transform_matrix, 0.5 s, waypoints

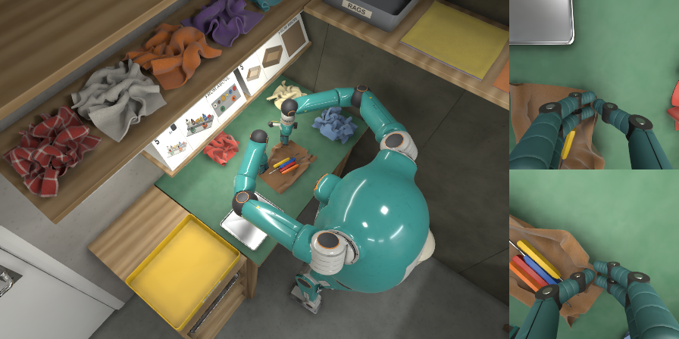R 480 -226 52, 0 1 -100, 59 -81 -1, 0, tips 0 -8 144, 12 7 145, -12 7 145. L 488 -30 45, 0 0 -100, 100 -6 0, 0, tips 0 7 143, 12 -6 145, -12 -6 145. Base. Camera 11 637 1422, 30 -41 -86, -79 -61 1
right matrix: 0.805 0.593 -0.002 0.480 0.593 -0.805 0.007 -0.226 0.003 -0.007 -1.000 0.052; gripper: 0.000; thumb: 0.000 -0.008 0.144; index: 0.012 0.007 0.145; middle: -0.012 0.007 0.145
left matrix: 0.055 0.998 0.004 0.488 0.998 -0.055 -0.002 -0.030 -0.002 0.004 -1.000 0.045; gripper: 0.000; thumb: 0.000 0.007 0.143; index: 0.012 -0.006 0.145; middle: -0.012 -0.006 0.145
base: 0.000 0.000 0.000

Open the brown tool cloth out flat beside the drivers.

right matrix: 0.584 0.812 -0.001 0.488 0.812 -0.584 0.005 -0.234 0.004 -0.004 -1.000 0.047; thumb: 0.000 0.004 0.138; index: 0.012 -0.002 0.141; middle: -0.012 -0.002 0.141
left matrix: 0.038 0.999 0.003 0.491 0.999 -0.038 -0.002 -0.029 -0.002 0.003 -1.000 0.040; thumb: 0.000 -0.004 0.138; index: 0.012 0.003 0.141; middle: -0.012 0.003 0.141
